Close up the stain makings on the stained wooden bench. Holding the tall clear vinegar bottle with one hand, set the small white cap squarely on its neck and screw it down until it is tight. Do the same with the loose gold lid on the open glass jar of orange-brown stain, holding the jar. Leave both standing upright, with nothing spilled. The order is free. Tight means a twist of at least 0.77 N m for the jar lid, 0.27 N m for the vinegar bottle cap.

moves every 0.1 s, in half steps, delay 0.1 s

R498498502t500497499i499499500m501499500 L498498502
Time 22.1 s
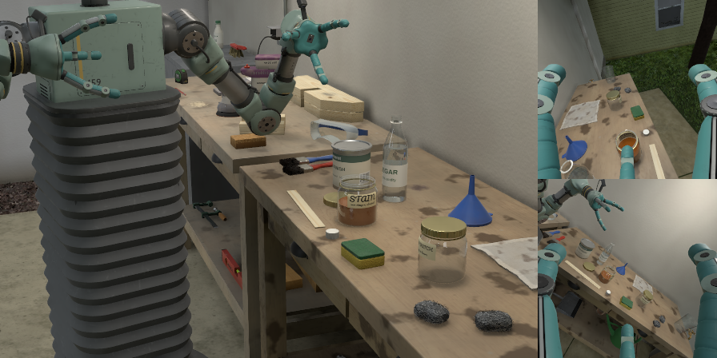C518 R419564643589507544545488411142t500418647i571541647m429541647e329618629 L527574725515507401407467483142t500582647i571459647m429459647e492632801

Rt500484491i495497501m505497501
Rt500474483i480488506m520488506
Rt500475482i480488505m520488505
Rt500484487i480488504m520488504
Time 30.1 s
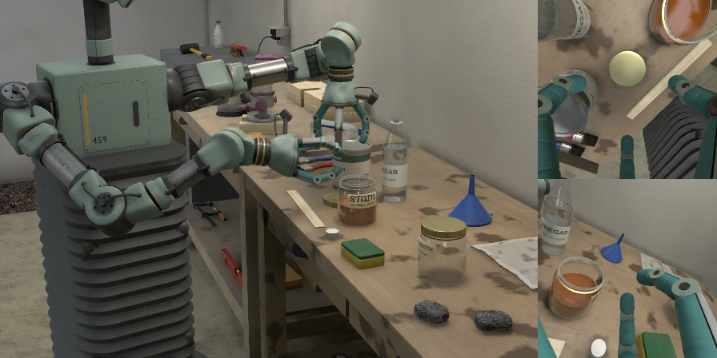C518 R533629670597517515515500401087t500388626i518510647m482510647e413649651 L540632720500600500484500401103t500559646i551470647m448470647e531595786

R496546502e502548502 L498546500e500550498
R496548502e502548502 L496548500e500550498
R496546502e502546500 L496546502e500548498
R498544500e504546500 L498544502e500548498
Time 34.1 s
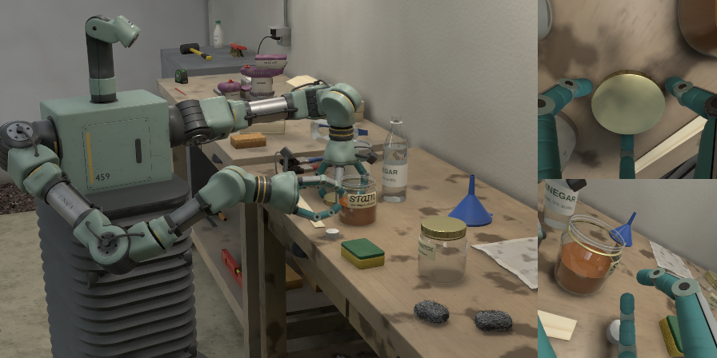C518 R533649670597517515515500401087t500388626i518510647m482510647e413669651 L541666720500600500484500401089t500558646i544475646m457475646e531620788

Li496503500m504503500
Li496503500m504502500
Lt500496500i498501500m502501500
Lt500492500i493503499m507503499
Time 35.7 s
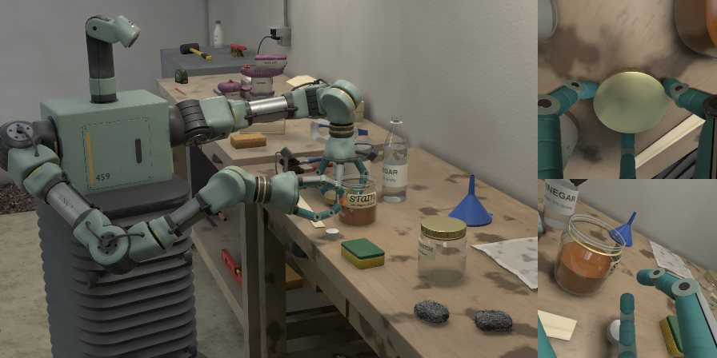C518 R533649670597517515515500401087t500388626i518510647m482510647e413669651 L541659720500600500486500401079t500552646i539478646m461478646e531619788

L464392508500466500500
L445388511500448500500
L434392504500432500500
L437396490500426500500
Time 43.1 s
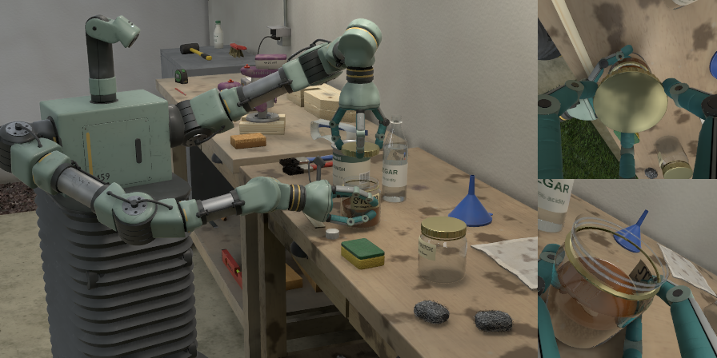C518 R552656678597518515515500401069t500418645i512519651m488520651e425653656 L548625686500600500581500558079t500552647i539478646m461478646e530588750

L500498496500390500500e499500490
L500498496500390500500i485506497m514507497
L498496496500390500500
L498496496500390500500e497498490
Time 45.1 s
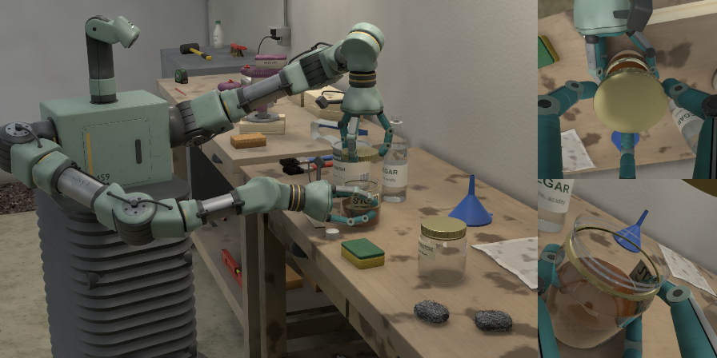C518 R552656678597518515515500401069t500418645i512519651m488520651e425653656 L549628684500600500442500581078t500552647i539477646m461478646e531591748

L500548500500470500500
L500540500500474500500
L498528500500482500500
L498518502500488500500
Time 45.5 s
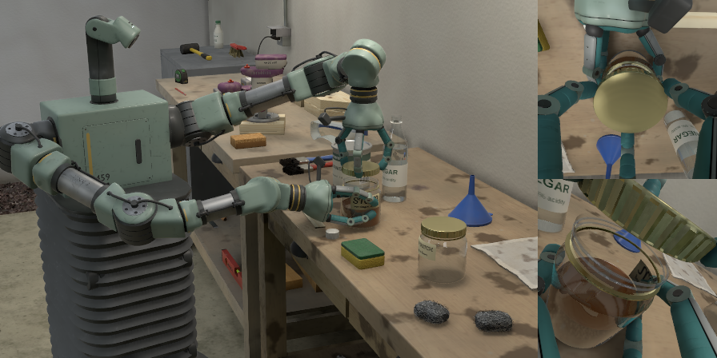C518 R552656678597518515515500401069t500418645i512519651m488520651e425653656 L550637683500600500429500570078t500552647i539477646m461478646e533596749

L498514502500490500500e508524496
L498512502e510528493
L498512500500494500500e509532491
L498510500500496498500i486507498m515506497e507526492
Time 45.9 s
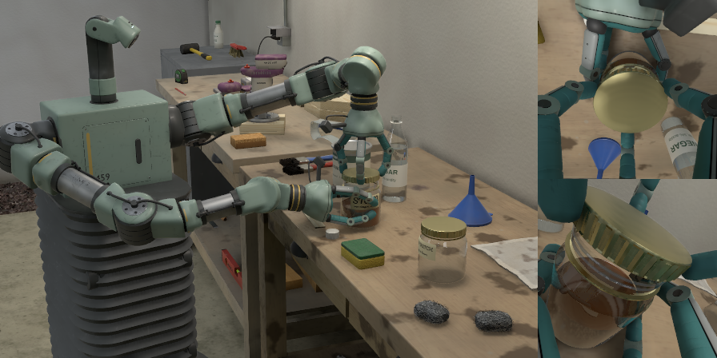C518 R552656678597518515515500401069t500418645i512519651m488520651e425653656 L550640684500600500425500566078t500552647i539477646m461478646e534600749

L498508500e506522494
L498504502500498500500
L496502502
hold
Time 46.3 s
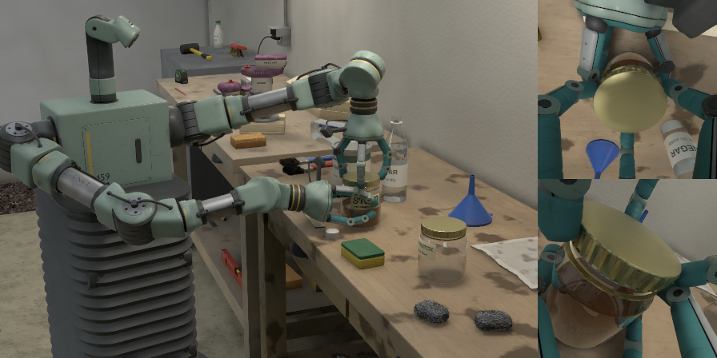C518 R552656678597518515515500401069t500418645i512519651m488520651e425653656 L550642684500600500424500565079t500552647i539477646m461477646e535603749

hold
hold
L498498500500518498500
L498498498500536498500e494480500
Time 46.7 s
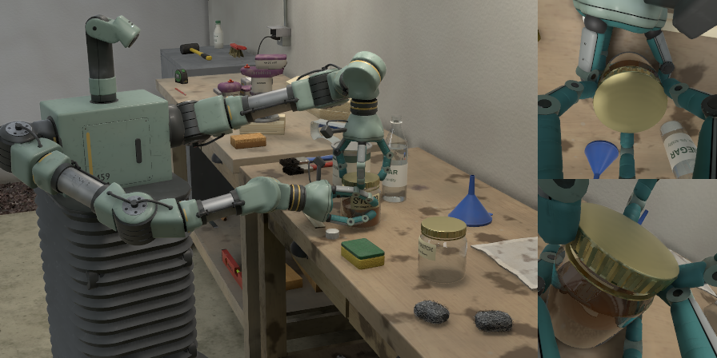C518 R552656678597518515515500401069t500418645i512519651m488520651e425653656 L550642684500600500424500565079t500552647i539477646m461477646e535603749

L496498498500564500500e490466503
L494500498500586500500e488458503
L494502498500608500500
L494502500500622500500e490468499
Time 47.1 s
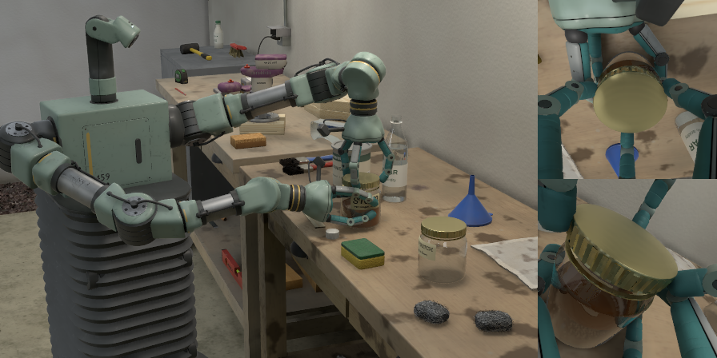C518 R552656678597517515515500401069t500418645i512519651m488520651e425654656 L549642683500600500462500592078t500552647i539477646m461477646e533597750

L494502500500630500500
L494502500502634500500
L494502502500634500500
L494500502500634500500
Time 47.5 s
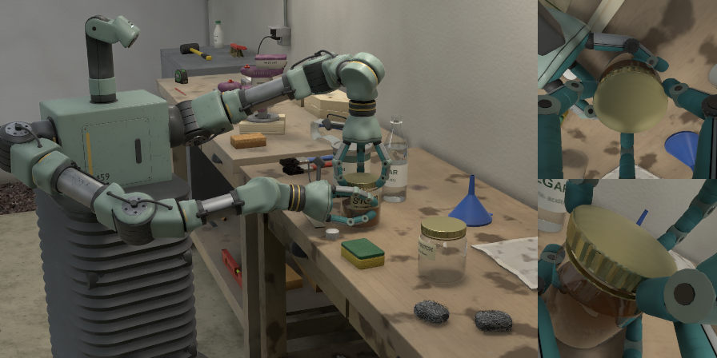C518 R552656678597517515515500401069t500418645i512519651m488520651e425653656 L549642683500600500528500596078t500552647i539477647m461477646e531592751

L494500504500634500500
L494502504500636500500e498494498
L494502504500636500500
L496502506500636500500
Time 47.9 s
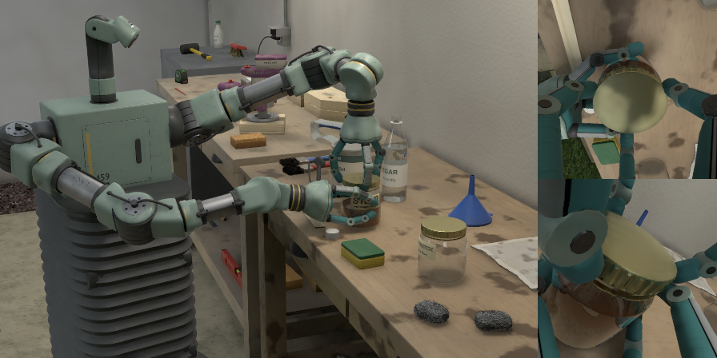C518 R552656678597518515515500401069t500418645i512519651m488520651e425653656 L548642683500600500588500547078t500552647i539477647m461478646e531590752

L496502506502634500500e498498500
L498502506502636498500i486509497
L498500506502636498500
L500500506500636500500e500498498
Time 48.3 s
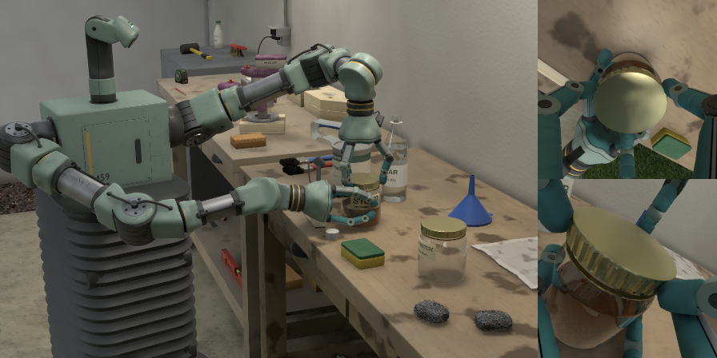C518 R552656678597517515515500401070t500418645i513519651m488521651e425654656 L548643684500600500595500470078t500551647i539477647m461477646e530589752

L500502506500634500500
L502500504500634500500
L502500504500634500500e498496496
L502500502502636500500
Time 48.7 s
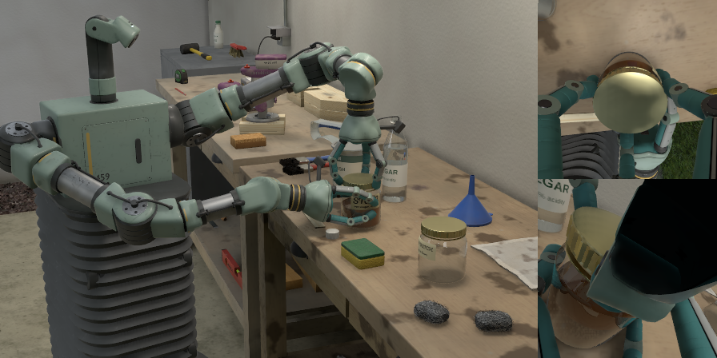C518 R552656678597517515515500401070t500418645i513519651m488521651e425653656 L548643685500600500536500407078t500551647i539477647m461477646e529588753

L502500502502636500500
L502500502500636500500e500498494
L500502500502636500500m516507497
L502500500502634500500i487509497
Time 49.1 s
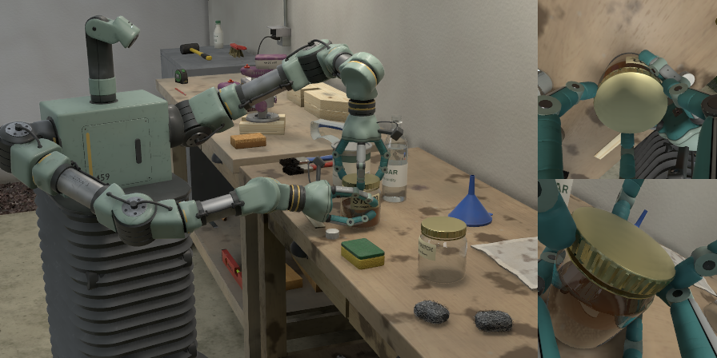C518 R552657678597517515515500401069t500418645i512519651m488521651e425654656 L549643685500600500468500405078t500551647i538477647m461477646e529587753

L502500498502624498500e499498488
L500498498500610500500
L498498498500594500500i489511497
L498496498500580500500i493516498m515502498
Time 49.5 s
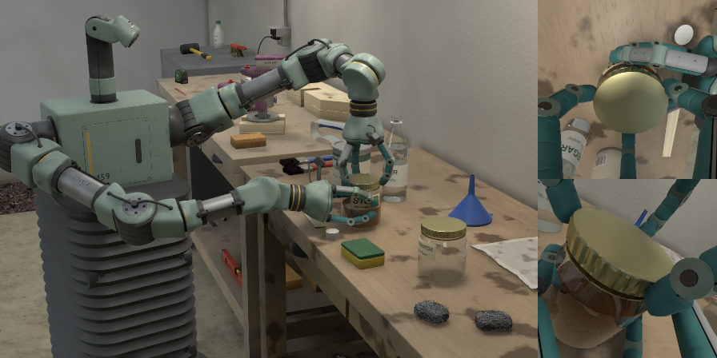C518 R552656677598517513514499401069t500419645i512519651m488521651e425654657 L550643685500600500412500453077t500553647i533470646m461482646e529586752

L496496498500566500500i496522498m515499498
L496496496500554500500t500489499i498524498m512497499
R496498508 L494496496500536500500
Lt500489499m506500499
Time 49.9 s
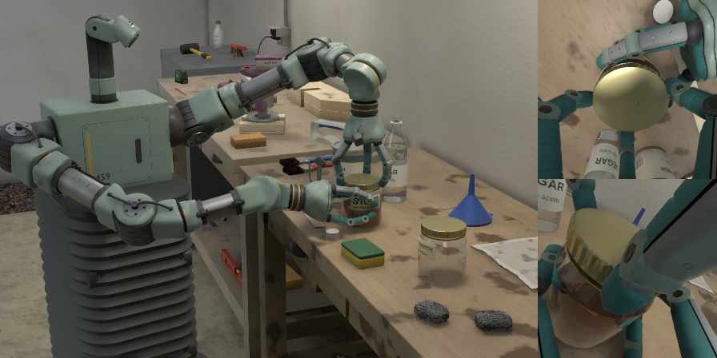C518 R552656677598517513513500401069t500419645i511520650m487521651e425655657 L551643684500600500402500480076t500554647i530468646m467479646e528585752

hold
hold
Lt500491499i499517499m504500499
Lt500497500i499504500m501500500
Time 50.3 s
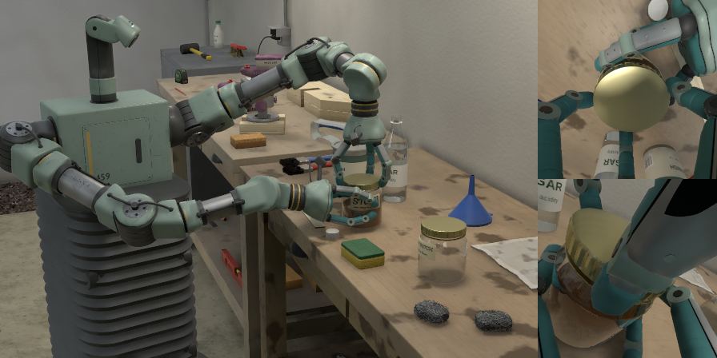C518 R552656677598517512512500401069t500419645i511520650m487521651e425655657 L551643684501600500401501484076t500555647i530468645m467479646e528585752

Lt500501500i501500500m499500500
Lt500502500i503500500m498499500
Lt500504500i505501500m498498500
Lt500505500i505501501m498498500
